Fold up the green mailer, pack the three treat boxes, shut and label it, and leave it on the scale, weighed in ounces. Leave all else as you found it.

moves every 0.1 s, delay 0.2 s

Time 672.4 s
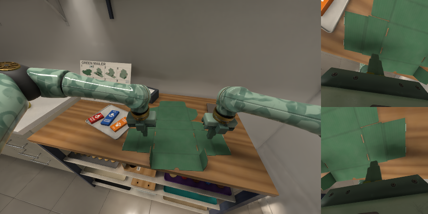C539 R559609322497600505600503494000e614549267 L483607326504600505600496495000e413534308 E511539

R521496549505500498500 L482497549505500502500
R518497541505500498500 L485498541504500501500
R512497528504500498500 L490497528503500501500
R507498516 L494498516
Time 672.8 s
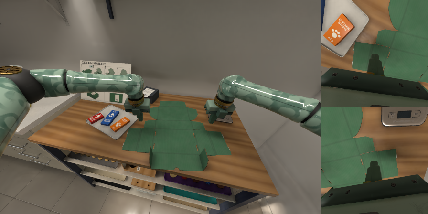C539 R569607343499599510600501495000e607550273 L476606348502599511600499495000e413536308 E511539

R504498508 L498499508502500501500
R502499504 L499499504
R501499502
R500499500501500500500
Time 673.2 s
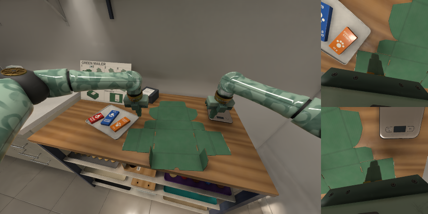C539 R572607349501599513600500495000e603551276 L474606355501599513600500495000e414538309 E511539

hold
hold
hold
hold
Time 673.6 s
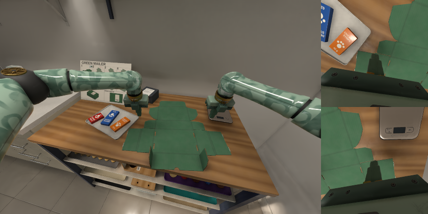C539 R572607350501599513600500495000e603551276 L473605355501599514600500495000e414538309 E511539

R501522500500501493500 L499522500500500507500
R503544499500501486500 L499543500501500514500
R502549500499500485500 L500548500501501514500
R502541500500500488500 L500541500501501511500
R499530499 L500530499501500507500
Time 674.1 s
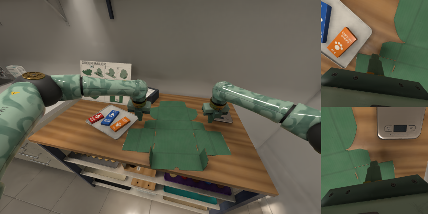C539 R573619349513598513599487494000e600554278 L473617355488598514599513495000e419541311 E511539

R499520498500500498500 L501519499
R499510499 L501510499500500500500
hold
hold
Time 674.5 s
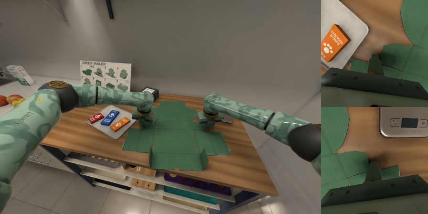C539 R573630350521597512598479494000e594561280 L474629356480597515598521495000e427548313 E511539

R497502500 L503502499
R494501500 L505500499
R492501500 L508500498
R492501500 L507500499
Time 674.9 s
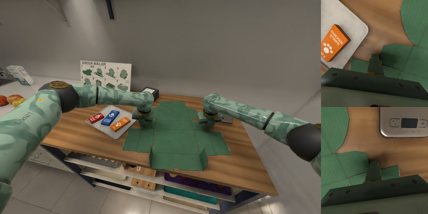C539 R573630350522597512597478494000e594561280 L474629356480597515598521494000e428548313 E511539

hold
R494500499 L503499500
R494494499500500501500 L503493500500500500500
R493487500500500500500 L504486499500500501500
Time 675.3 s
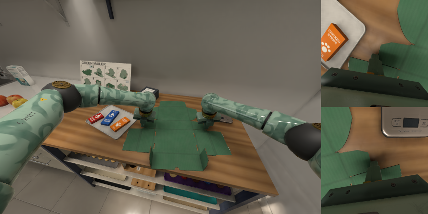C539 R572630350523597512597478494000e593561281 L475628355479597515597522494000e429548313 E511539

R492482500500500498500 L507482498500500502500
R489480499500500496500 L510480499501500504500
R485480499500499495500 L514479499501500505500
R481481500500499497500 L518480499500500503500
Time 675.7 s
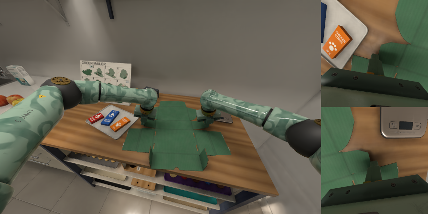C539 R570624350527596512596474494000e593559281 L476623355475596515596526495000e431546313 E511539

R477484501500500501500 L521483498500501499500
R475488501500500507500 L524487498500500493500
R474493502500499513500 L525493499499500487500
R475499502501500518500 L525499500499500482500
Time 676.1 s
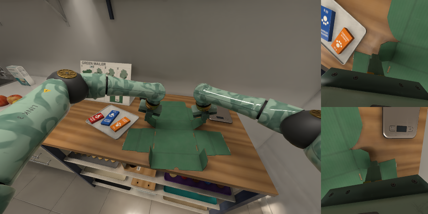C539 R564616351531594512595470494000e588554284 L483614355472595516595530495000e438541314 E511539

R476502503501500520500 L524503502499500480500
R476503503501500520500 L524504501499500480500
R476511502501500519500 L524512500500500481500
R477521501501500518500 L523522499500500482500
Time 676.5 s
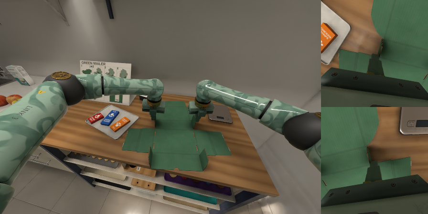C539 R553615351506599513600495494000e589555283 L493614355496599514600505494000e434542313 E511539

R479528501501500512500 L522529499499500487500
R482529501501500506500 L519529499500500494500
R488519500 L512520498
R497505499 L503504499
